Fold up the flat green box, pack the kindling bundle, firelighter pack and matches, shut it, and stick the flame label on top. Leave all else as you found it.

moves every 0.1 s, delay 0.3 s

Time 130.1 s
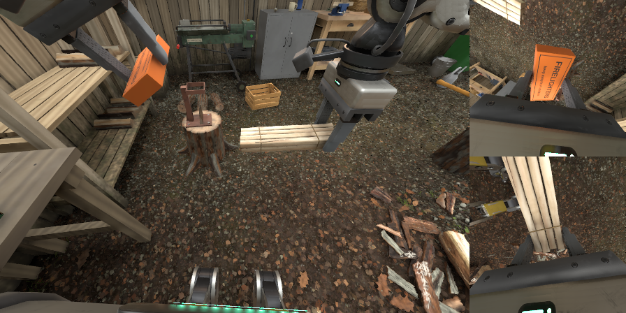C549 R546557312500600499501501600056e610510278 L459524319514586549401516499059e387497266 E503548

hold
L500500500
hold
B501500503
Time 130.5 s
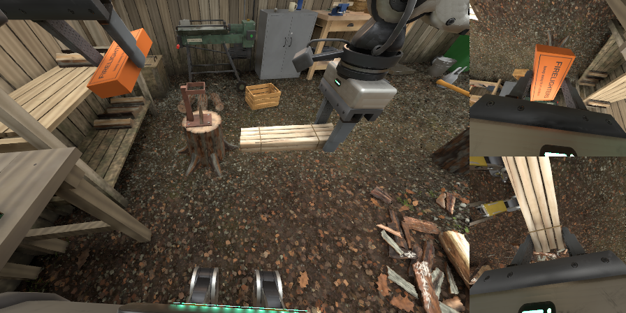C549 R546557312500600499501501600056e610510278 L454523320502585553400500504059e388495266 E503548

B502500509
B504500515
B506500521
B508500527
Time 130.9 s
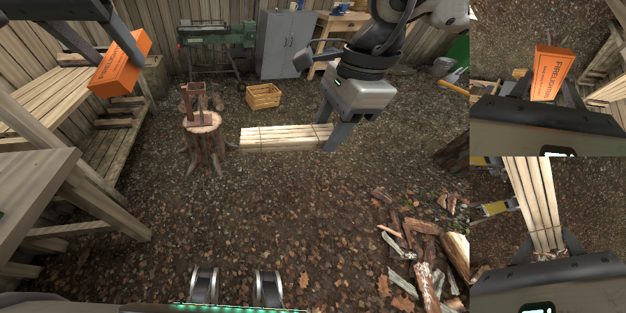C549 R546557312500600499501501600056e610510278 L454523320502585553400500504059e387495266 E503548

B510500533
B512501538
B514501543
L499500500 B515501548
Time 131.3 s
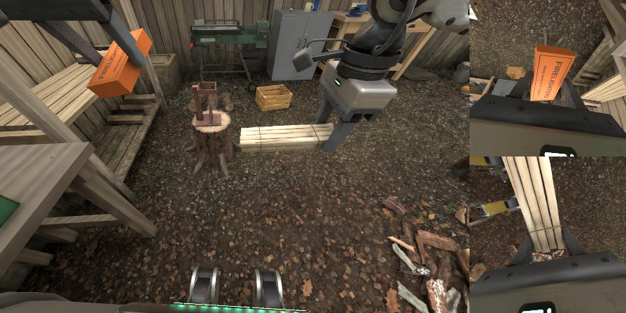C549 R546557312500600499501501600056e610510278 L454523320502585553400500504059e387495266 E503548

R499499500 B516500554
R499499500 B517501558
B518501562
B520501566
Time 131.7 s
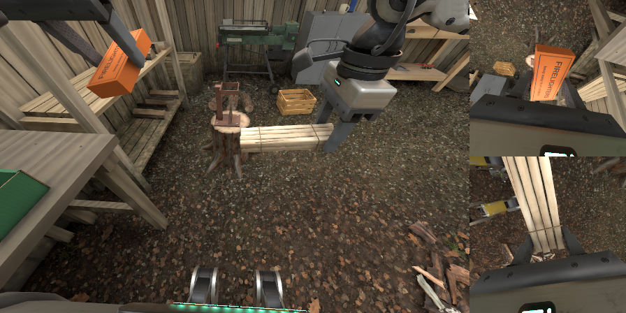C549 R546557312500600499501501600056e609510278 L454523320502585553400500504059e387495266 E503548

L499499499 B521501570
B522502573
R499500500 B523502575
B523502578
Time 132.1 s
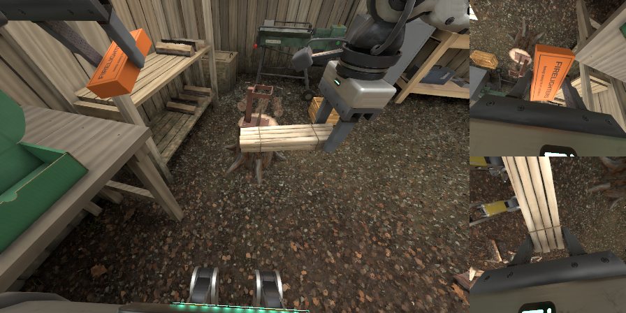C549 R546557312500600499501501600056e609510278 L454523319502585553400500504059e387495266 E503548

B524502580
B524502581
B525501582
B525501583
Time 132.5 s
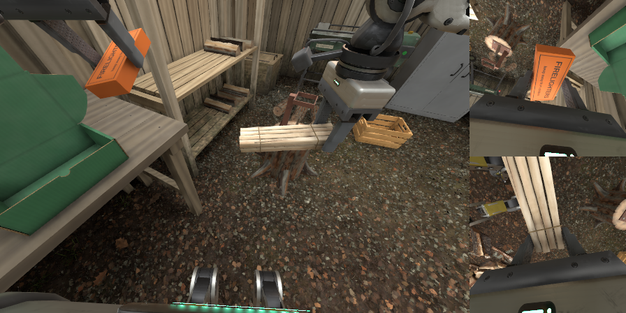C549 R546557312500600499501501600056e609510278 L454523319502585553400500504059e387495266 E503548

B525502583
B525502583
R499499500 B525502582
B524502581
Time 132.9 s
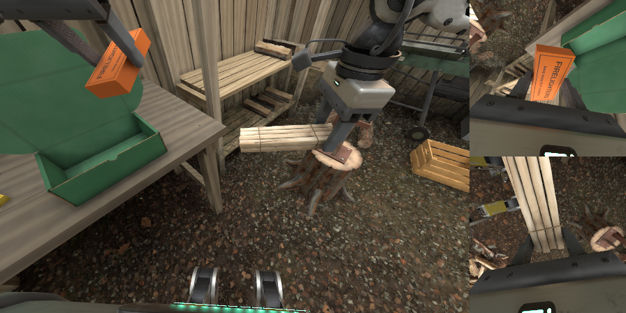C549 R546557312500600499501501600056e611510273 L454523319502585553400500504059e389495268 E503548

B523502579
B523502577
B522502574
B521501571
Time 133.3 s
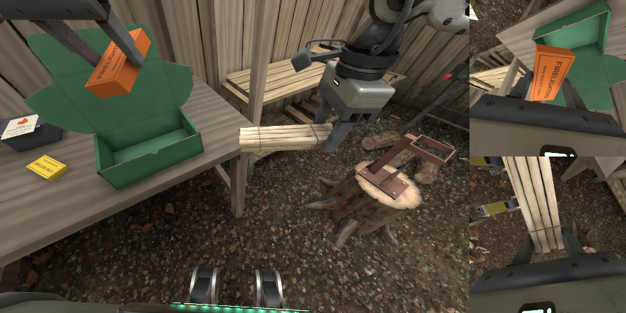C549 R546557312500600499501501600056e609510278 L454523319502585553400500504059e387495266 E503548

B521501568
B520501564
R500499500 B518501560
B516501556
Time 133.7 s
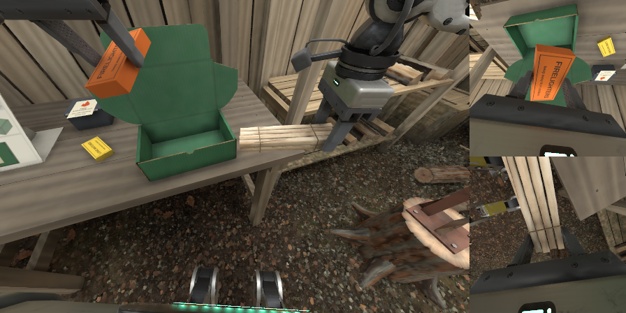C549 R546557312500600499501501600056e611510275 L454523319502585553400500504059e388496267 E503548

B515501551
L501500500 B514501546
B513500541
B511500536
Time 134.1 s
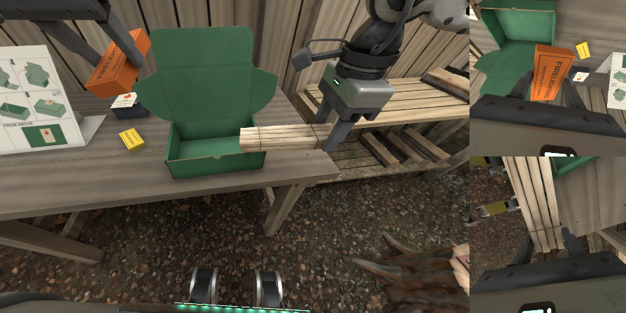C549 R546557312500600499501501600056e609510278 L454523319502585553400500504059e387495266 E503548

R501500499 B509500530
B507500524
B505500518
R501499500 L501499500 B503500512
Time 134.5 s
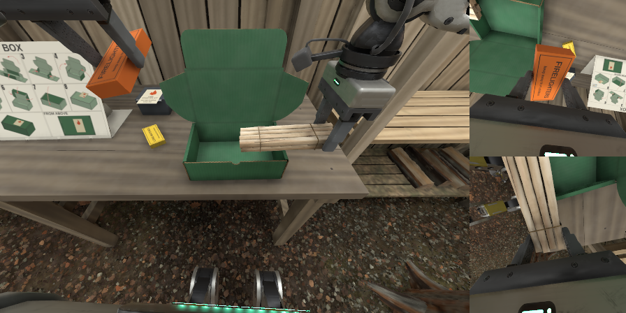C549 R546557312500600499501501600056e609510278 L454523319502585553400500504059e387495266 E503548

B502500506
hold
hold
L500500500
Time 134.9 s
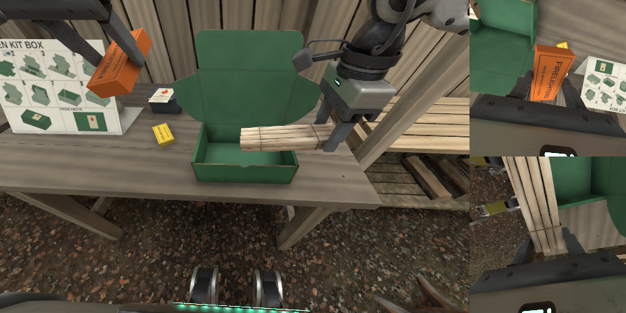C549 R547557312500600499501501600056e610510278 L454523320502585553400500504059e388495266 E503548

hold
hold
R487508511
R475517522
R470520527
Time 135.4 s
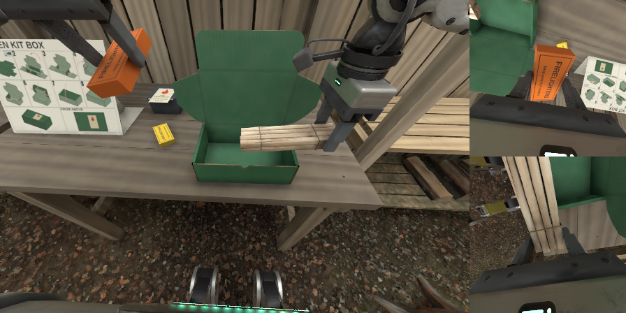C549 R547557312500600499501501600056e610510278 L454523320502585553400500504059e387495266 E503548

R470519526
R470519526501500501500
R473518524
R483511515
